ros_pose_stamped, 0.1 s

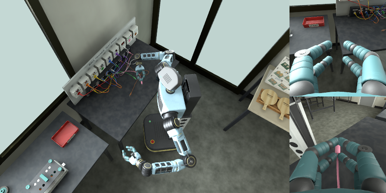R 226 -311 130, -6 95 -30, 100 7 0, 0, tips 19 -4 130, 19 5 131, -19 7 131, -19 -9 131. L 403 357 255, 58 -70 -42, -77 -64 0, 21, tips 19 19 131, 19 -19 131, -19 -19 131, -19 19 131. Base. Camera 343 672 1731, -7 -45 -89, -99 11 3
right_pose: {position: {x: 0.2259, y: -0.3113, z: 0.1303}, orientation: {x: -0.550, y: -0.590, z: -0.404, w: 0.431}}
right_gripper: {position: 0.0000}
right_thumb: {thumb_x: 0.0186, thumb_y: -0.0041, thumb_z: 0.1298}
right_index: {index_x: 0.0186, index_y: 0.0054, index_z: 0.1308}
right_middle: {middle_x: -0.0186, middle_y: 0.0069, middle_z: 0.1306}
right_ring: {ring_x: -0.0186, ring_y: -0.0088, ring_z: 0.1312}
left_pose: {position: {x: 0.4025, y: 0.3567, z: 0.2548}, orientation: {x: 0.763, y: -0.357, z: 0.488, w: 0.227}}
left_gripper: {position: 0.0214}
left_thumb: {thumb_x: 0.0186, thumb_y: 0.0187, thumb_z: 0.1313}
left_index: {index_x: 0.0186, index_y: -0.0189, index_z: 0.1311}
left_middle: {middle_x: -0.0186, middle_y: -0.0191, middle_z: 0.1310}
left_ring: {ring_x: -0.0186, ring_y: 0.0188, ring_z: 0.1310}
base: {forward: 0.0000, left: 0.0000, turn_left: 0.000}

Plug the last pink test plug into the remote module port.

right_pose: {position: {x: 0.2220, y: -0.3485, z: 0.1457}, orientation: {x: -0.615, y: -0.519, z: -0.453, w: 0.384}}
right_gripper: {position: 0.0004}
right_thumb: {thumb_x: 0.0186, thumb_y: 0.0163, thumb_z: 0.1169}
right_index: {index_x: 0.0186, index_y: -0.0267, index_z: 0.1080}
right_middle: {middle_x: -0.0186, middle_y: -0.0248, middle_z: 0.1081}
right_ring: {ring_x: -0.0186, ring_y: 0.0251, ring_z: 0.1077}
left_pose: {position: {x: 0.4026, y: 0.3567, z: 0.2545}, orientation: {x: 0.763, y: -0.357, z: 0.488, w: 0.227}}
left_gripper: {position: 0.0218}
left_thumb: {thumb_x: 0.0186, thumb_y: 0.0189, thumb_z: 0.1313}
left_index: {index_x: 0.0186, index_y: -0.0192, index_z: 0.1312}
left_middle: {middle_x: -0.0186, middle_y: -0.0194, middle_z: 0.1311}
left_ring: {ring_x: -0.0186, ring_y: 0.0192, ring_z: 0.1311}
base: {forward: 0.0000, left: -0.0001, turn_left: 0.000}
